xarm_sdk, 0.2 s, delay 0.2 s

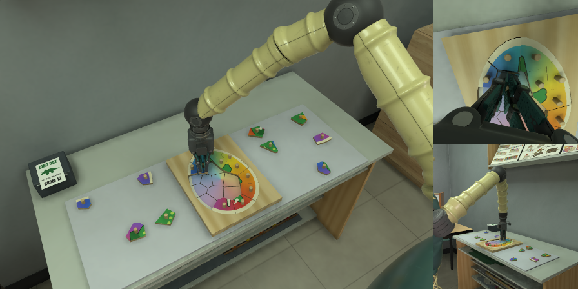R 802 -130 54, 0 -1 -100, -66 -75 0, 6. Camera 215 369 944, 50 -48 -72, -71 -70 -2
arm.set_servo_cartesian([802.5, -130.1, 54.5, 179.8, -0.3, -41.0])
arm.set_gripper_position(42)

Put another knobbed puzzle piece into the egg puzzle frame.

arm.set_servo_cartesian([806.0, -130.6, 47.2, 179.8, -0.3, -41.0])
arm.set_gripper_position(53)
